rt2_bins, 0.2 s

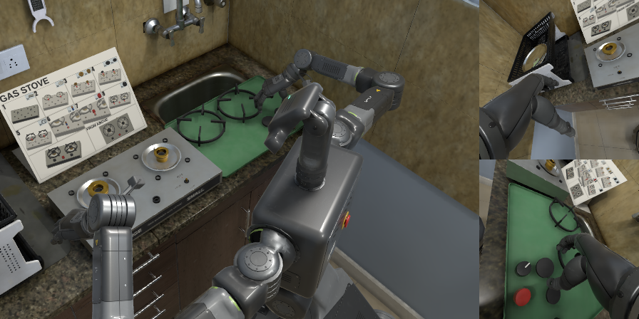R 312 -557 902, 0 0 -100, 82 58 0, 68, tips 14 5 125, 24 88 126, 6 88 125, -10 40 66, -21 39 60. L 393 308 1112, 0 0 -100, -100 0 0, 96, tips 15 12 123, 21 -106 124, 4 -106 125, -13 -107 122, -28 -104 102. Base. Camera -129 724 2039, 27 -63 -72, -89 -45 6

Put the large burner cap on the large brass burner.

0 128 129 110 128 128 128 75 128 128 128 128 128 128 128 128 128 128 128 128 128 128 128 128 128 128 128 128 128 0 128 128 128 128 128 128 128 128 128 128 128 128 128 128 128 128 128 128
